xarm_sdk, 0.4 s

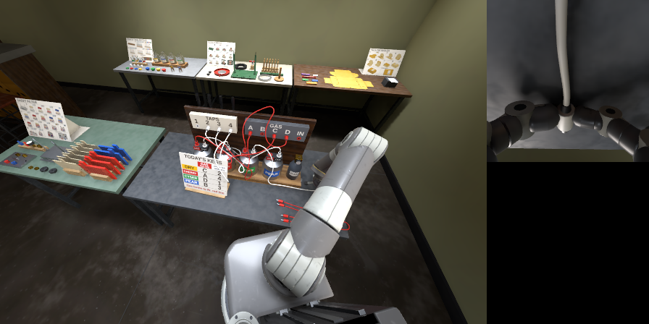R 442 -483 765, -7 -38 -92, 95 -30 6, 10, tips 0 -20 156, 30 123 158, 0 14 159, -30 102 173. Base. Camera 14 142 1729, 62 -12 -77, -19 -98 0
arm.set_servo_cartesian([442.1, -482.9, 765.1, 176.5, 22.5, 71.3])
arm.set_gripper_position(57)
arm.move_thumb(0.0, -19.9, 156.4)
arm.move_index(30.3, 123.3, 158.4)
arm.move_middle(0.0, 13.6, 159.4)
arm.move_ring(-30.3, 102.2, 173.2)
base.move(0.0, 0.0, 0.0)

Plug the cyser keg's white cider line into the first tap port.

arm.set_servo_cartesian([440.2, -482.5, 776.3, 177.9, 22.8, 71.8])
arm.set_gripper_position(0)
arm.move_thumb(0.0, -6.9, 150.2)
arm.move_index(30.3, 109.1, 169.2)
arm.move_middle(0.0, -7.9, 146.7)
arm.move_ring(-30.3, 97.0, 175.7)
